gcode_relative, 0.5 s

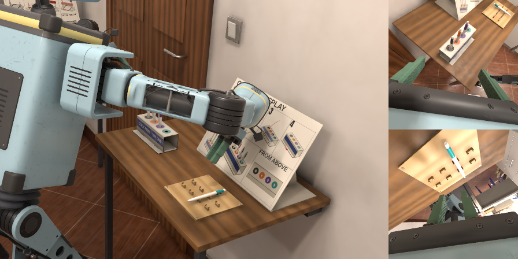R 284 -482 122, -57 25 -78, -65 -71 25, 30. L 483 30 210, 4 -70 -71, -100 -5 -1, 110. Base. Camera -890 -1028 849, 79 42 -44, 50 -86 8

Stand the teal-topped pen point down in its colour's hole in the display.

T1 G91 G1 X-12.9 Y-37.1 Z-52.9 A11.2 B-6.7 C11.9 S30.4
